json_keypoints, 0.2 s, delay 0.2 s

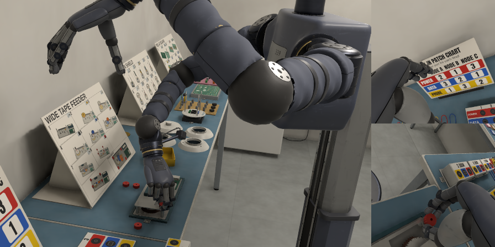R 383 -9 51, 1 -1 -100, -34 94 -1, 14, tips 15 33 124, 24 62 125, 7 62 125, -10 42 56, -22 42 51. L 560 254 503, 0 0 -100, -100 0 0, 96, tips 15 12 123, 21 -106 124, 4 -106 125, -13 -107 122, -28 -104 102. Base. Camera 476 1068 699, -12 -93 -35, -99 10 7
{"right": {"points": [381.8, -7.8, 170.5, 388.5, -24.8, 50.7, 376.9, 6.9, 50.3], "thumb": [15.3, 33.0, 123.5], "index": [24.2, 61.9, 125.0], "middle": [6.5, 61.6, 125.0], "ring": [-9.6, 41.7, 56.3], "little": [-21.7, 42.0, 51.2]}, "left": {"points": [560.3, 254.2, 622.5, 502.3, 254.2, 502.5, 618.3, 254.2, 502.5], "thumb": [15.1, 12.0, 123.1], "index": [21.1, -105.7, 124.2], "middle": [4.0, -106.2, 125.3], "ring": [-12.5, -106.9, 121.5], "little": [-28.1, -104.4, 102.2]}, "base": [0.0, 0.0, 0.000]}

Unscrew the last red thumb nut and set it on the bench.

{"right": {"points": [382.0, -7.0, 171.1, 392.0, -11.0, 51.2, 373.2, -3.5, 51.1], "thumb": [14.4, 43.0, 120.6], "index": [23.1, 56.4, 123.5], "middle": [6.4, 55.3, 123.0], "ring": [-10.6, 42.5, 55.7], "little": [-21.4, 41.9, 51.3]}, "left": {"points": [559.8, 254.0, 622.9, 502.0, 253.9, 502.8, 618.0, 254.0, 503.0]}, "base": [0.0, -0.1, 0.000]}
